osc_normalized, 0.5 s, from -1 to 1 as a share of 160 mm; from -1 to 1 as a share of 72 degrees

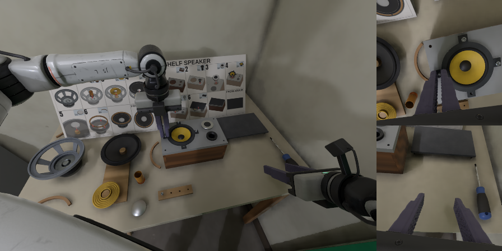R 444 -175 113, 58 26 -77, 41 -91 0, 60. L 454 218 134, 0 0 -100, 44 -90 0, 8. Base. Head 18 46. Camera 147 25 536, 66 22 -72, 31 -95 0

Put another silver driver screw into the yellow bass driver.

[0.000, 0.000, 0.000, 0.000, 0.000, 0.000, 0.06, 0.000, 0.000, -0.029, 0.001, 0.000, -0.080, 1.00, 0.000, 0.000, 0.000, 0.000, 0.000]
